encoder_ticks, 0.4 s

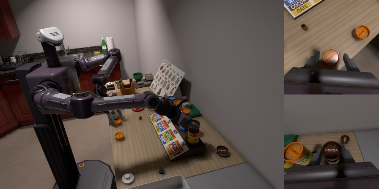R joints 96 33 -104 53 -34 3 -79, 824 -250 166, 74 20 -64, 26 -97 0, 55. L joints 101 23 -108 132 -67 -31 -14, 376 -3 58, 44 -24 -87, -50 -87 -1, 71. Torso joints 700. Base. Camera 627 -1014 735, -6 89 -45, 100 3 -7
3141,2427,863,2653,1663,2082,1148,55,3194,2304,823,3550,1289,1694,1885,71,700,0,0,2048

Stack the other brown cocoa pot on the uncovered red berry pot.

3132,2428,863,2653,1671,2079,1147,49,3176,2313,808,3544,1313,1672,1861,71,700,0,0,2048
